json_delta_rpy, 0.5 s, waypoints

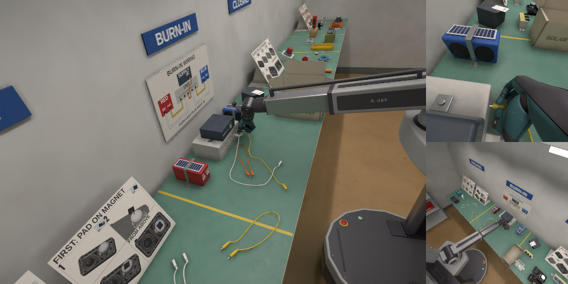R 797 -268 33, 55 14 -82, -41 -81 -42, 0, tips 11 39 103, 20 55 102, 7 33 70, -8 28 64, -17 31 56. Base. Camera 553 820 785, 29 -76 -58, -96 -25 -15

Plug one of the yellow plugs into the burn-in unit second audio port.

{"arm": {"position": {"x": 8.4, "y": -0.5, "z": -4.0}, "rotation": {"roll": 0.1, "pitch": 0.3, "yaw": 0.2}, "thumb": {"thumb_x": 8.9, "thumb_y": 17.6, "thumb_z": -13.1}, "index": {"index_x": 3.8, "index_y": -16.7, "index_z": -12.5}, "middle": {"middle_x": 0.0, "middle_y": -0.2, "middle_z": 0.3}, "ring": {"ring_x": -0.2, "ring_y": 0.0, "ring_z": -0.6}, "little": {"little_x": 0.6, "little_y": 0.1, "little_z": 0.9}}, "base": {"forward": -0.2, "left": 0.1, "turn_left": 0.0}}
